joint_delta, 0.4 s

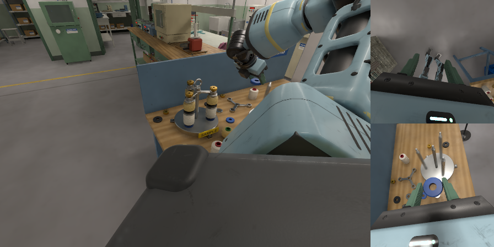R joints 46 132 -61 99 -100 71 112, 118 -808 300, -39 -59 -71, -83 56 0, 48. L joints 126 56 -81 120 -73 104 -96, 398 253 317, 0 1 -100, 31 -95 0, 64. Torso joints 450. Base. Head -66 38. Camera 124 -79 577, 32 -72 -61, -91 -41 0

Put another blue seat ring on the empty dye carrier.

R542482367391504416439490 B500500500
